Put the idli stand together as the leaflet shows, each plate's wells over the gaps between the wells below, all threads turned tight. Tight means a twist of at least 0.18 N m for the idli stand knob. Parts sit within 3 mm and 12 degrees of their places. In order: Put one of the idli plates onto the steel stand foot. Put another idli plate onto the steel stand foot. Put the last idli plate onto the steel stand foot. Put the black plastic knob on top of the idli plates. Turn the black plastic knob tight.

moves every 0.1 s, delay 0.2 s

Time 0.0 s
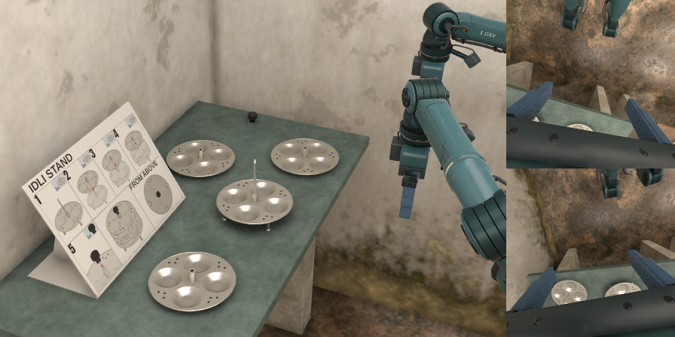C534 R599697609500600500471500404110e669667618 L572698519500600499471499404110e586658447

hold
B501499500
B505496501
B510491501
B516486501
B521482502
B526478503
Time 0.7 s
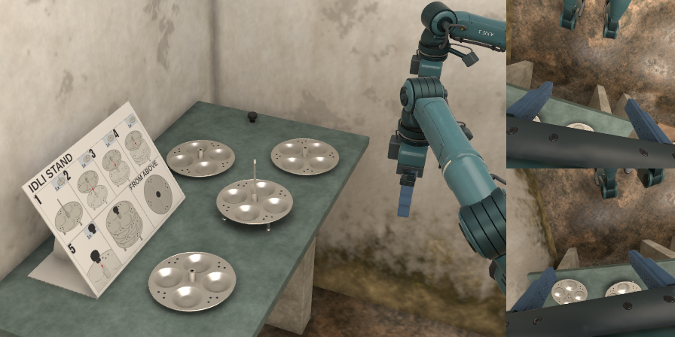C534 R597697611500600500471500404110e667667621 L571698521500600499471500404110e584658449

B530474503
B533471503
B536469504
B539466504
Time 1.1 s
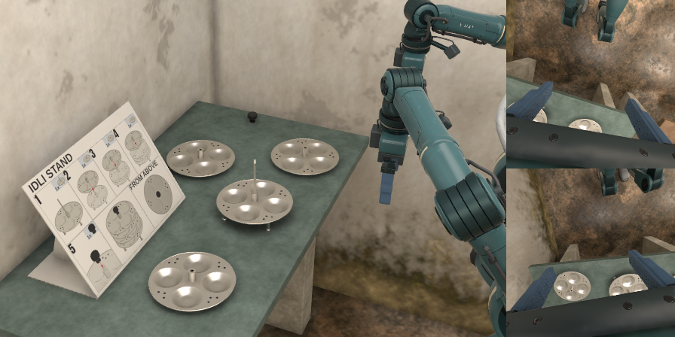C534 R590697620500600500471500404110e659667633 L564698530500600499472500404110e577658461

B541464504
B542463504
B544462504
B544462504
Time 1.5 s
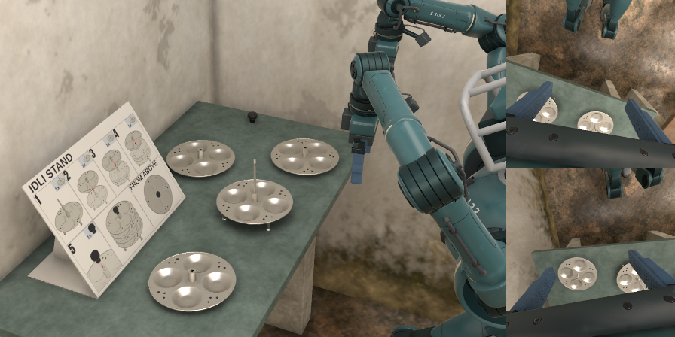C534 R576697640500600500473500404110e646667651 L551698550500600499473499404110e566658478

B544462505
B542463505
B540465504
B538467503
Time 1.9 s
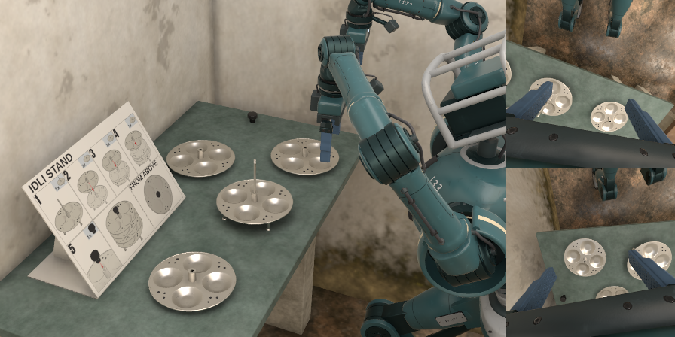C534 R561697660500600500474500403110e631667672 L537698569500600499475499403110e553658498

B536469503
B533472503
B528476503
B524479503
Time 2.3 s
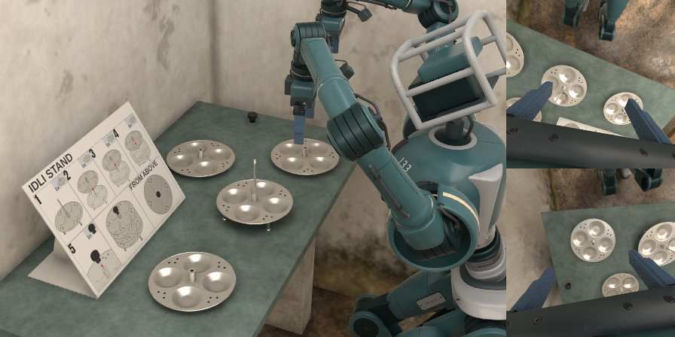C534 R549697676500600500475500403110e617667691 L526698585500600499475499403110e541658516

B520483502
B515487501
B509492501
B504496501
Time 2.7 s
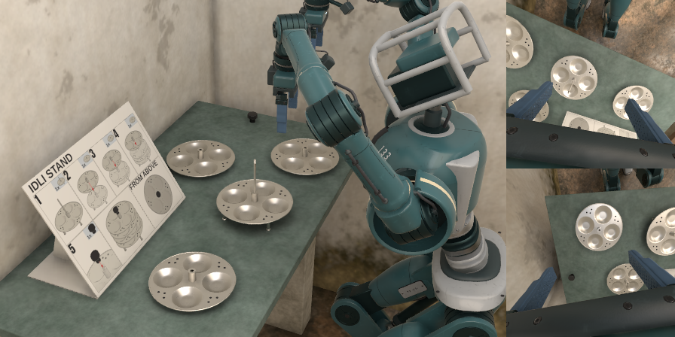C534 R538697689500600500476500403110e608667702 L516698598500600499476499403110e534658527

hold
hold
hold
hold
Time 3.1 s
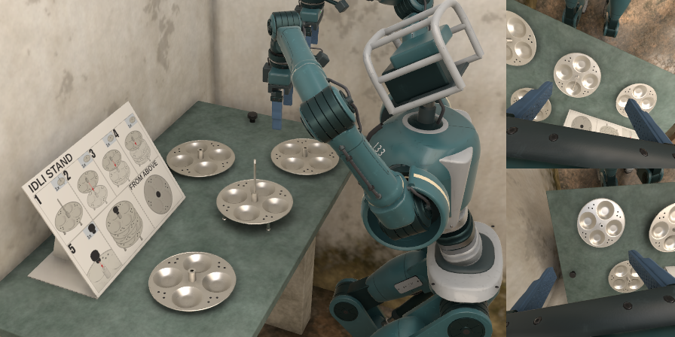C534 R536697692500600500476500403110e606667705 L514698601500600499477499403110e532658530

hold
B499501507
B498504521
B496508538
B494511553
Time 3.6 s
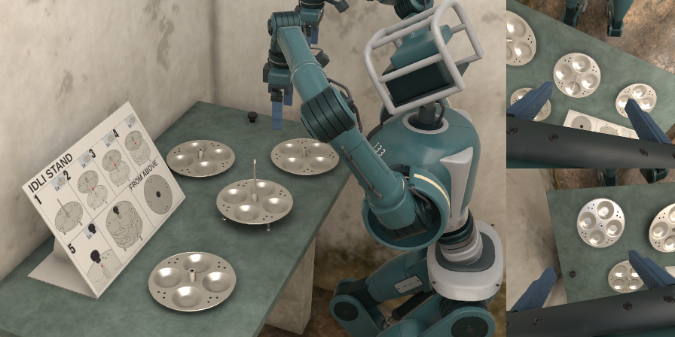C534 R535697691500600500477500403110e605667705 L514698600500600499477499403110e532658529

B493513562
B493514566
B493514565
B493512558
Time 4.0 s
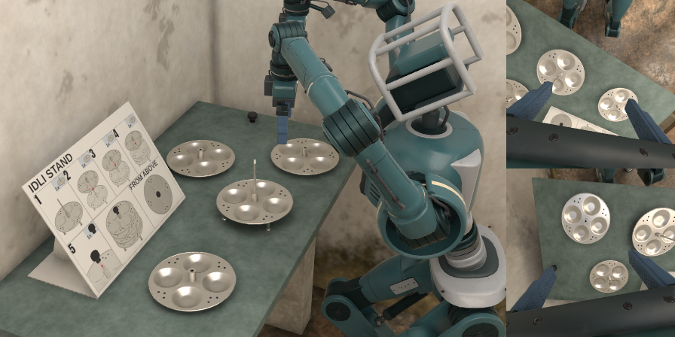C534 R525697679500600500488500401110e590667699 L515698585501600499489499401110e543658515

B495509547
B497506531
B499503514
hold
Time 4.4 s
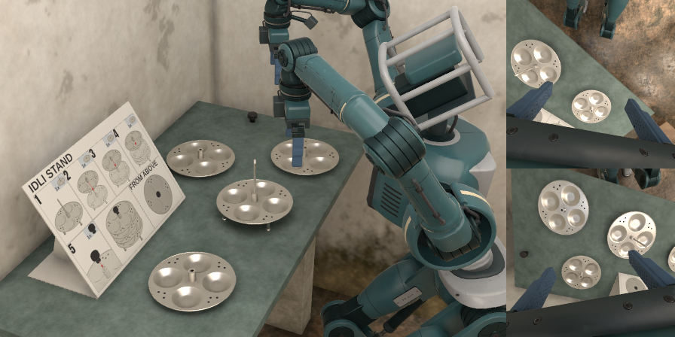C534 R511697655500600500508500400110e573667690 L520698561501600500509500400110e559658500

hold
hold
hold
hold
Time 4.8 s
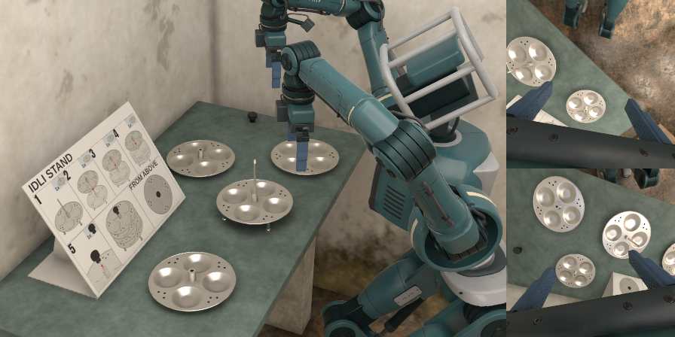C534 R510697652500600500511500401110e570667688 L521698559501600500511499401110e561658498

R496506503500507499460 L494507498501494498460
R491513506500515497460 L486515496501486496460
R485520509500523495460 L477525494502478494460
R481525511499529494460 L472531494503472493460e485510501
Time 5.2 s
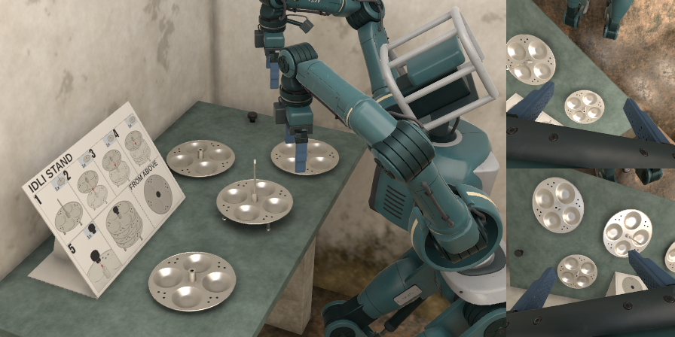C534 R509699653501600500504500400105e570667688 L519700558502600500518500402101e561658498

R479528512498533493460 L469534493504468493460e484512500
R478529513498534493460 L467535493504467493461e483514498
R478529512497534494467 L467535493506467493500e483516496
R478528511496535495500 L466535493507467494500e484517495
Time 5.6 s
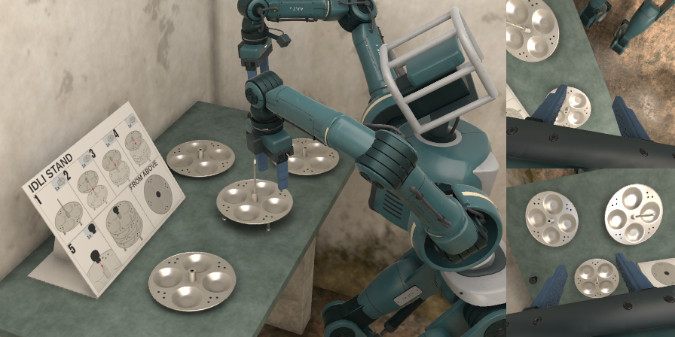C534 R502708657509600496467499406073e565667687 L509712556510599506551500414070e554662498

R478528511495535495500 L466535493507468495500e485518493
R477529511495534496500 L465535493508468496500e484522489
R476529511494534497500 L464535493509467497500e485526485
R476528511493534498500 L464535493509467498500e488525486
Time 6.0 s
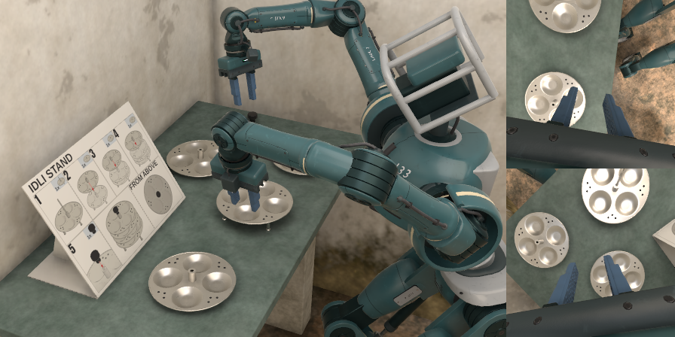C534 R491722662513598483420500440040e558670686 L492729552513596523589500454040e547670497

R476528512493534498500 L464534493509468499500e489526485
R475528512493534499500 L463533493509468500500e491524486
R474528511493534500500 L463533492509468501500e493523487
R474528512493534501500 L465531492508470502500e494522489
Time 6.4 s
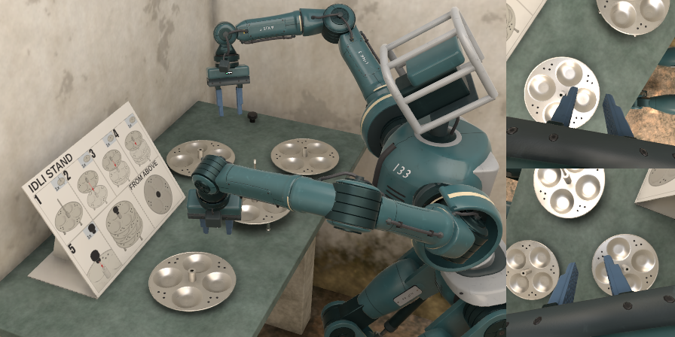C534 R482733667506595470402500480040e553675688 L479742550502593538600499495040e541681491

R474528513493534502500 L472525493506476503500
R473527513494534503500 L480516496504483503500
R474527514494533504500 L490508498502491502500
R475526514495531504500
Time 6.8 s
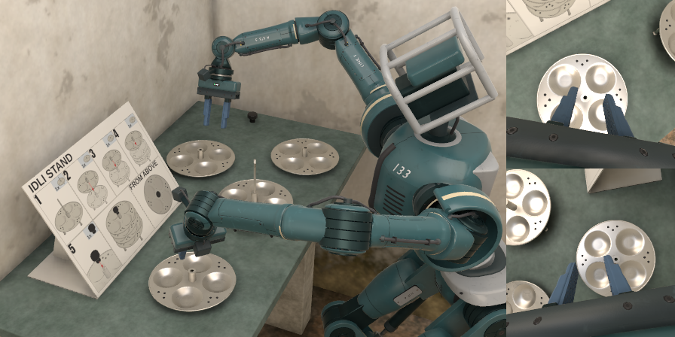C534 R469747673485591461407501537040e551681691 L464756546481587545592499540040e538690487

R480521511496526504500
R486514507497518503500
R493506504499509502500
R498502501500503501500
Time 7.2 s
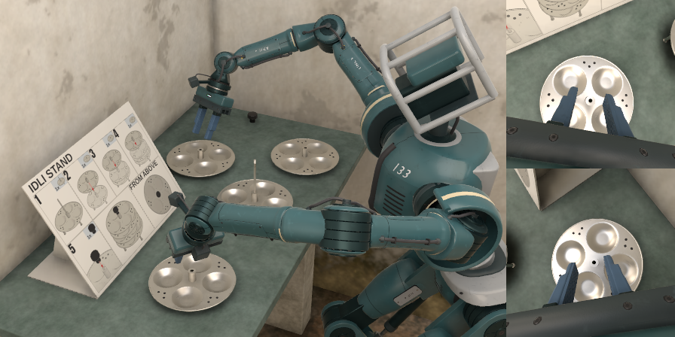C534 R460757678465587466430501572040e550684693 L462758546478587545589500545040e538691486

hold
hold
R500508498
R500517496
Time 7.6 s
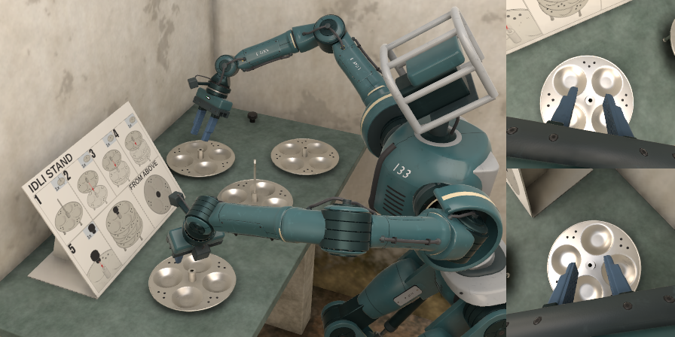C534 R459758678462587467434500575040e550685693 L462758546478587545589500545040e538691486

R500523496
R500525497
R500523498
R500519499
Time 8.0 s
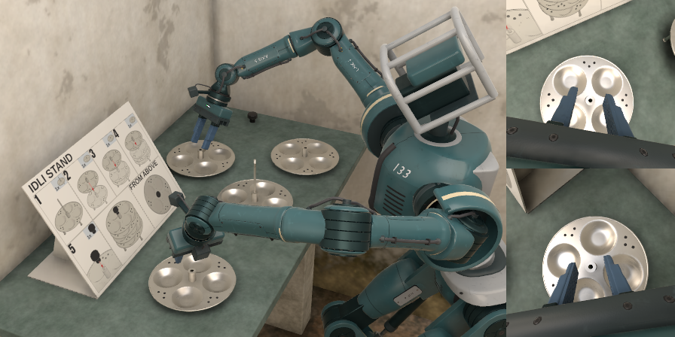C534 R459765677462587467434500575040e548687693 L462758546478587545589500545040e538691486

R500511500
R501504500
hold
hold
